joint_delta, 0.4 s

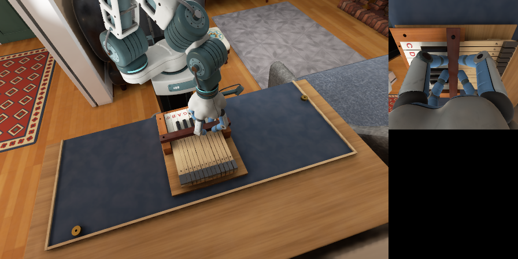R joints 64 -98 15 118 0 47 81, 409 41 106, 0 0 -100, 69 -72 0, 33, tips 0 -26 157, 26 0 157, 0 26 157, -26 0 157. Torso joints 541. Base. Camera 751 -75 621, -55 11 -83, 29 96 -6

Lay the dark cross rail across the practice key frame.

R499500511505501485500485t500517493i471500484m501472485r528500485 B500500500
